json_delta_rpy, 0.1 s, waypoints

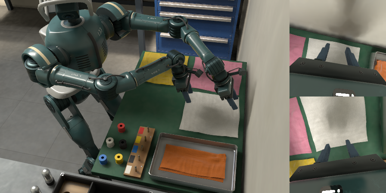R 523 175 91, 28 13 -95, 45 -90 1, 50. L 703 258 94, 45 21 -87, 44 -90 0, 51. Base. Camera 1049 -675 1076, -49 52 -70, 76 64 -6

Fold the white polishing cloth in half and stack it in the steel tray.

{"right": {"position": {"x": 4.0, "y": 4.0, "z": -62.0}, "rotation": {"roll": -0.1, "pitch": -0.1, "yaw": 0.1}}, "left": {"position": {"x": 3.3, "y": 6.0, "z": -62.8}, "rotation": {"roll": 0.0, "pitch": -0.2, "yaw": 0.1}}, "base": {"forward": -0.1, "left": 0.1, "turn_left": 0.0}}
